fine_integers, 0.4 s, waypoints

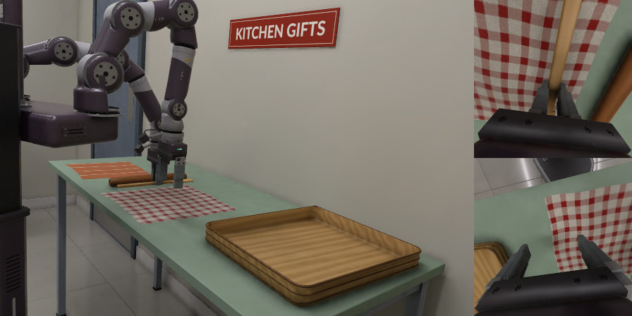R 251 -299 130, 0 0 -100, 43 90 0, 94. L 452 -93 52, 0 0 -100, 43 90 0, 21. Base. Camera -737 -1017 444, 88 44 -18, 46 -89 8
25130,-29881,13050,-6995,-30623,-31,9400,45228,-9315,5205,6947,30637,-3,2077,0,0,0

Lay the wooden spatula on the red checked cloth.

25151,-29853,13048,-6993,-30621,-35,9400,44518,-10442,3170,6950,30616,-95,0,2,3,1
